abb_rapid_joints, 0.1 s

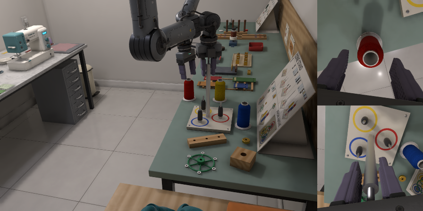R joints 1 10 -74 104 39 -97 102, 199 39 232, 0 -1 -100, 92 39 0, 29. L joints 23 57 -119 113 17 -51 -114, 75 238 136, 13 -6 -99, -44 -90 0, 66. Torso joints 776. Base. Camera 347 -1099 688, -28 84 -47, 96 28 -7
T_ROB_R: MoveAbsJ [1.4,10.4,-73.9,104.2,39.2,-96.6,102.4], vmax, fine, tool0;
T_ROB_R: g_MoveTo 29.5;
T_ROB_L: MoveAbsJ [23.0,56.7,-119.4,113.2,16.7,-51.0,-113.9], vmax, fine, tool0;
T_ROB_L: g_MoveTo 66.3;
Set_torso [776.1];
Set_base [0.0,0.0,0.0];

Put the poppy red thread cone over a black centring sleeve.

T_ROB_R: MoveAbsJ [-1.5,10.6,-69.2,105.4,27.0,-95.6,80.9], vmax, fine, tool0;
Set_base [-0.1,-0.1,0.0];
